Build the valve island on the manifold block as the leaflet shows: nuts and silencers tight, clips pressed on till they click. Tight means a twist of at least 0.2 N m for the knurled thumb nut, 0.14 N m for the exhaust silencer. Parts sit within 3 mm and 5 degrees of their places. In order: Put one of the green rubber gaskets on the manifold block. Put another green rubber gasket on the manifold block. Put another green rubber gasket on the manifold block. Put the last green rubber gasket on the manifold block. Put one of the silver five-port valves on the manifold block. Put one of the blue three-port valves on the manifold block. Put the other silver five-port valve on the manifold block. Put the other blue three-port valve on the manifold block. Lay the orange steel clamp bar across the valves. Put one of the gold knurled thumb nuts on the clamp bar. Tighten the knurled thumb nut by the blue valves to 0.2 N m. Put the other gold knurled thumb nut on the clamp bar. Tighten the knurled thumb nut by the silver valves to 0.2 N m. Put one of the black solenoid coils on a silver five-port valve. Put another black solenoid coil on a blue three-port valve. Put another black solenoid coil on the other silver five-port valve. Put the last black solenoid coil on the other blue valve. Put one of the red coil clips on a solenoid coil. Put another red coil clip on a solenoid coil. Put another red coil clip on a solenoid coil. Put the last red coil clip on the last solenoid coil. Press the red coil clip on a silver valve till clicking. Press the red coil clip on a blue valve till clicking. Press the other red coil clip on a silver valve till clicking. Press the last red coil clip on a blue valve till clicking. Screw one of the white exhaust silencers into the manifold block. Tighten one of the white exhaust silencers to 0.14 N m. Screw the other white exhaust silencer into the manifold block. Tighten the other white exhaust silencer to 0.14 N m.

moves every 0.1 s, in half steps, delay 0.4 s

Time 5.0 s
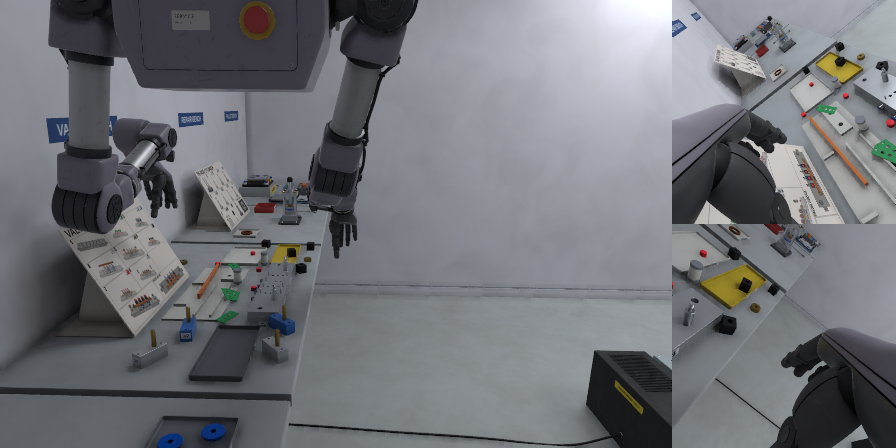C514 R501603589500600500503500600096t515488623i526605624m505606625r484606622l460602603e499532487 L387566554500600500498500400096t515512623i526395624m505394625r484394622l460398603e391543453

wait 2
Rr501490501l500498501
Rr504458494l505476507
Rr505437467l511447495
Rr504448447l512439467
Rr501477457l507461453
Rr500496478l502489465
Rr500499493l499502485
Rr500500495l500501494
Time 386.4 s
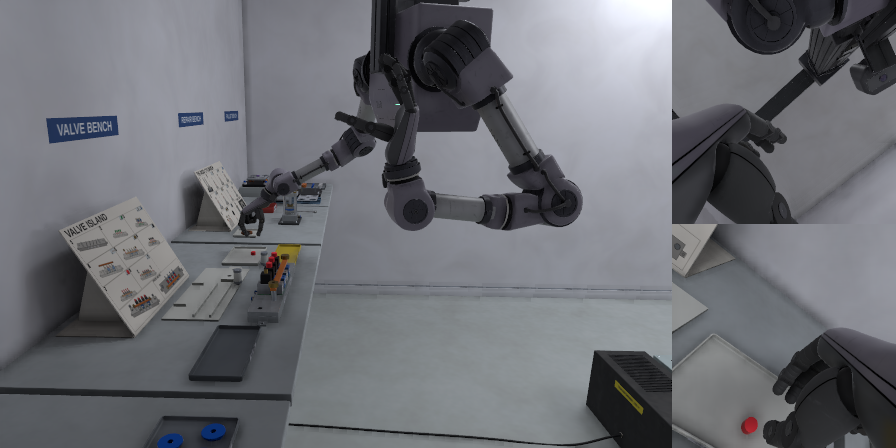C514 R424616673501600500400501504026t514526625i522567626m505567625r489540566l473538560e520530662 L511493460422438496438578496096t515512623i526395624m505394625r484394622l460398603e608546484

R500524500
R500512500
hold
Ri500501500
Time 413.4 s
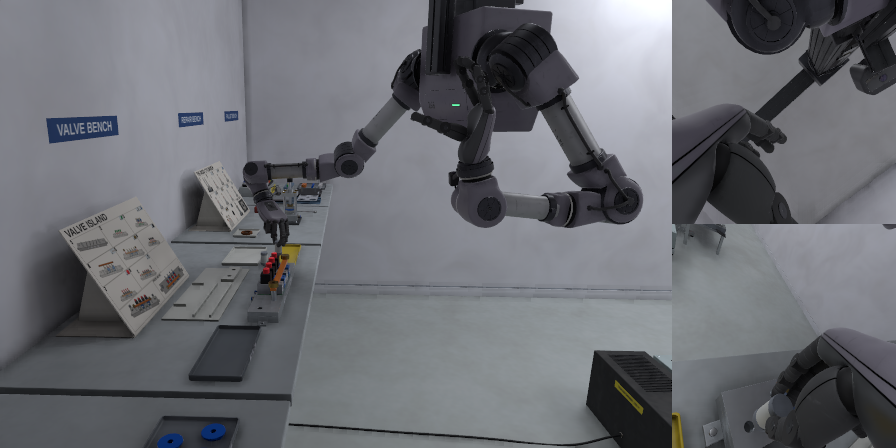C514 R453609626500600500565500424017t514531624i522563626m505562625r488543556l472540551e510541629 L545493467422438496438578496096t515512623i526395624m505394625r484394622l460398603e642546491

R500506500
hold
hold
hold
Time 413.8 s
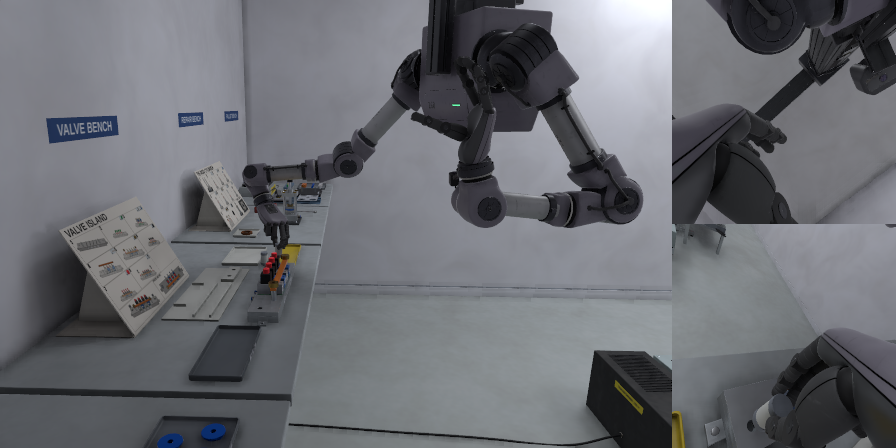C514 R453612626501600500565500424017t514531624i522563626m505562625r488543556l472540551e509541627 L545493467422438496438578496096t515512623i526395624m505394625r484394622l460398603e642546491

hold
hold
R497500499
hold
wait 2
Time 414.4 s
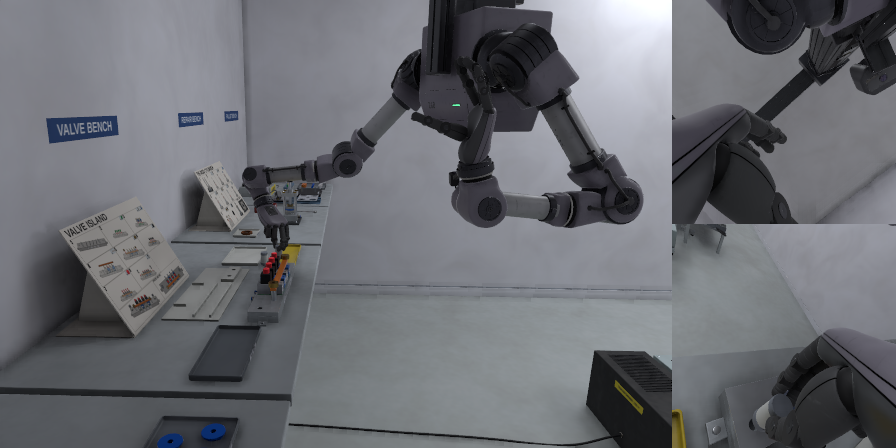C514 R453612626500600500565500424017t514531624i522563626m505562625r488543556l472540551e508541627 L545493467422438496438578496096t515512623i526395624m505394625r484394622l460398603e642546491

R498510505498502496500
R498520508495502496500
R497518504496500497500
R500514500
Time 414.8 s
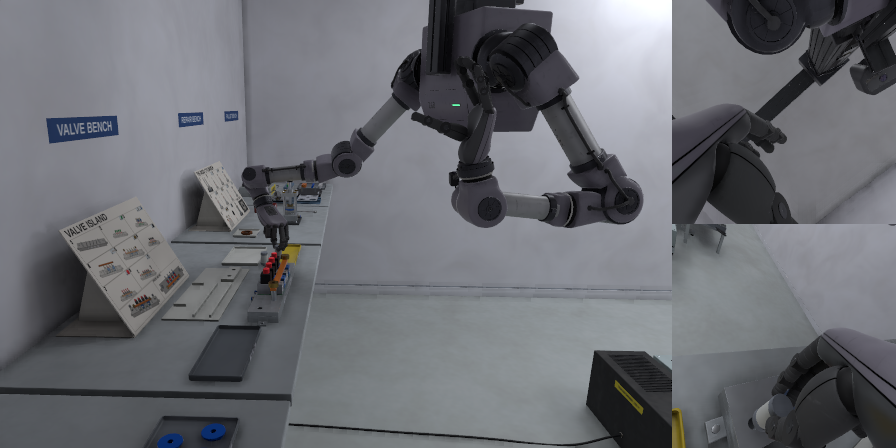C514 R453612626500600500565500424017t514531624i522563626m505562625r488543556l472540551e508541626 L545493467422438496438578496096t515512623i526395624m505394625r484394622l460398603e642546491

hold
R500502500500500500500
hold
hold
